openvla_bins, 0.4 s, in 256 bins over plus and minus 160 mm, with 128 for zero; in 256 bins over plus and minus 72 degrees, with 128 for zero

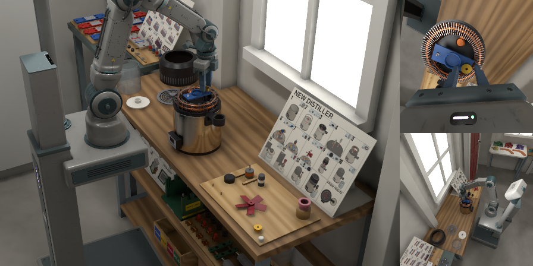R 22 -179 2319, 0 84 54, 48 -48 74, 38. Base. Camera 1363, 0 -84 -55

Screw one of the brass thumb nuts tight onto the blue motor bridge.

128 129 129 128 99 109 89 128 128 128
